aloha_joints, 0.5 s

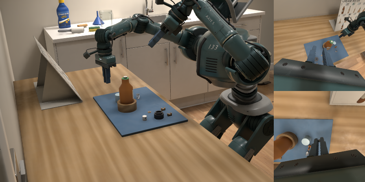R joints 115 20 -112 66 -64 88 -154, 562 -134 102, 1 0 -100, 26 -97 0, 8. L joints 114 52 -62 105 98 -91 31, 456 181 328, 60 -35 -72, -49 -87 2, 23. Torso joints 266. Base. Camera 914 1302 613, -30 -88 -36, -94 35 -6
[1.994, 0.901, -1.088, 1.830, 1.703, -1.596, 0.541, 0.20, 2.006, 0.353, -1.953, 1.159, -1.116, 1.533, -2.681, 0.07, 0.266, 0.000, 0.000, 0.000]

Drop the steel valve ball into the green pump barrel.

[1.996, 0.900, -1.087, 1.828, 1.704, -1.597, 0.540, 0.20, 2.088, 0.098, -1.861, 0.983, -1.023, 1.668, -2.563, 0.05, 0.266, 0.000, 0.000, 0.000]
